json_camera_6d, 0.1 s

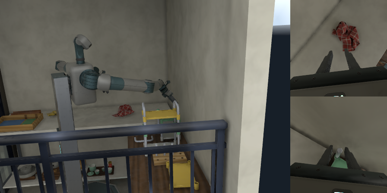R 279 56 2368, 60 65 47, 45 22 -87, 46. L -406 -50 2619, 33 77 55, 75 14 -65, 46. Base. Camera 972, -5 -96 -27
{"right": {"position": [0.279, 0.056, 2.368], "rotation": [0.666, -0.729, 0.158, 0.446, 0.220, -0.867], "gripper": 0.046}, "left": {"position": [-0.406, -0.050, 2.619], "rotation": [0.572, -0.628, 0.527, 0.750, 0.141, -0.646], "gripper": 0.046}, "base": [0.000, 0.000, 0.000]}

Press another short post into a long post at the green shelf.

{"right": {"position": [0.262, 0.038, 2.355], "rotation": [0.666, -0.729, 0.158, 0.446, 0.220, -0.867], "gripper": 0.046}, "left": {"position": [-0.406, -0.049, 2.619], "rotation": [0.572, -0.629, 0.527, 0.750, 0.141, -0.646], "gripper": 0.046}, "base": [0.000, 0.000, 0.000]}
